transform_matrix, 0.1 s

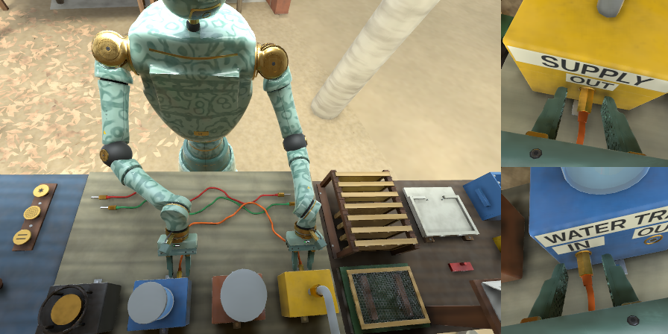R 659 -56 858, 72 0 -69, 0 -100 0, 40. L 665 344 859, 72 1 -70, -1 -100 -2, 40. Base. Camera 765 70 1690, -50 13 -86, 7 99 11
right matrix: 0.690 -0.001 0.724 0.659 0.000 -1.000 -0.002 -0.056 0.724 0.001 -0.690 0.858; gripper: 0.040
left matrix: 0.698 -0.006 0.716 0.665 -0.015 -1.000 0.007 0.344 0.716 -0.016 -0.698 0.859; gripper: 0.040
base: 0.000 0.000 0.000

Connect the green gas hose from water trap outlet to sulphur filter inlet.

right matrix: 0.690 -0.002 0.724 0.659 0.000 -1.000 -0.002 -0.056 0.724 0.001 -0.690 0.858
left matrix: 0.698 -0.006 0.716 0.665 -0.015 -1.000 0.007 0.344 0.716 -0.015 -0.698 0.859
